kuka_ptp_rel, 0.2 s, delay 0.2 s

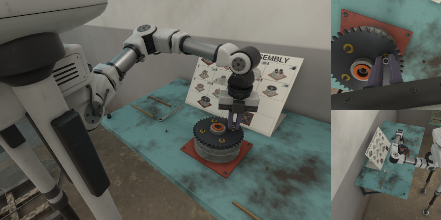R joints -4 106 90 111 75 84 -119, 520 -363 103, 0 1 -100, 23 -97 -1, 12. Torso joints 596. Base. Camera 3 -415 500, 71 44 -55, 47 -88 -9

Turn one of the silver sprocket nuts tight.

PTP_REL {A1 0.12, A2 -2.08, A3 -1.38, A4 -0.05, A5 1.39, A6 2.07, A7 22.82}
GRIP(0.0)
